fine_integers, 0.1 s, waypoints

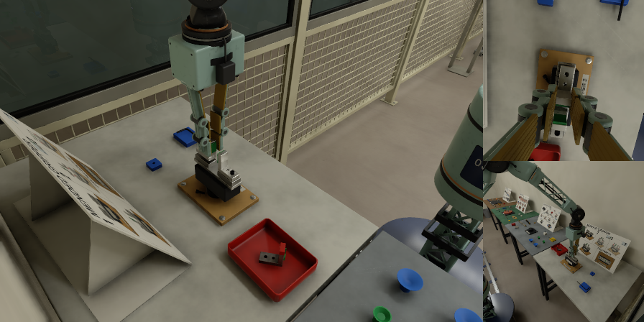R 777 -443 149, 0 0 -100, -100 -1 0, 21. Camera 1172 64 635, -53 -55 -64, -73 68 3
77715,-44268,14943,22338,-22085,-89,2069

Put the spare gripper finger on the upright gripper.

77737,-44264,14215,22373,-22087,-25,898
